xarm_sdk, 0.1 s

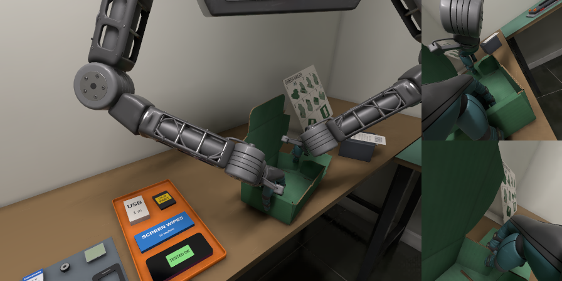R 90 -161 54, 32 7 -94, 82 -52 24, 0, tips 15 41 124, 24 53 126, 9 53 125, -10 43 56. L -94 -8 49, 8 -9 -99, -67 73 -12, 35, tips 15 -18 126, 24 -68 126, 6 -68 125, -10 -44 65. Base. Camera -587 214 513, 88 -10 -46, -13 -99 -4
right.set_servo_cartesian([89.7, -161.3, 54.3, 165.7, -13.1, 61.1])
right.set_gripper_position(0)
right.move_thumb(14.9, 41.2, 124.5)
right.move_index(23.8, 52.9, 125.8)
right.move_middle(9.0, 53.4, 125.1)
right.move_ring(-10.0, 43.1, 55.8)
left.set_servo_cartesian([-94.3, -8.2, 48.5, -173.0, -0.4, -137.7])
left.set_gripper_position(308)
left.move_thumb(14.5, -17.9, 125.6)
left.move_index(23.8, -67.6, 125.7)
left.move_middle(6.3, -67.7, 125.5)
left.move_ring(-10.3, -43.7, 65.1)
base.move(0.0, 0.0, 0.0)

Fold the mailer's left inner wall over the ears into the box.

right.set_servo_cartesian([89.8, -161.8, 51.6, 165.6, -12.7, 61.2])
right.move_thumb(19.4, 70.2, 111.2)
right.move_index(17.9, 30.7, 114.7)
right.move_middle(4.9, 38.9, 116.5)
right.move_ring(-10.0, 42.6, 56.2)
left.set_servo_cartesian([-95.3, -7.4, 51.5, -170.4, -0.3, -137.5])
left.set_gripper_position(164)
left.move_thumb(15.4, -29.7, 123.7)
left.move_index(23.6, -64.8, 125.2)
left.move_middle(6.3, -64.7, 125.1)
left.move_ring(-10.3, -40.2, 65.5)
base.move(0.0, 0.1, 0.0)
